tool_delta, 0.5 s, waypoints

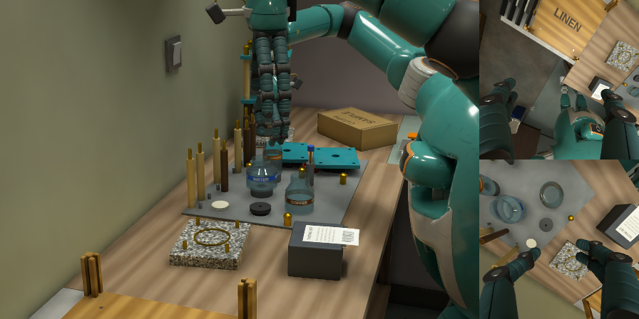R 64 474 1462, -1 100 0, 46 0 -89, 54, tips 0 -37 145, 12 34 147, -12 34 147. L 35 235 919, 0 100 0, -16 0 99, 126, tips 0 75 145, 12 -74 147, -12 -74 147. Base. Camera 703, 0 34 94, 100 1 0

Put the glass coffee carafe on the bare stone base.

R607481586500500479503t500500500i500503500m500503500 B500500500
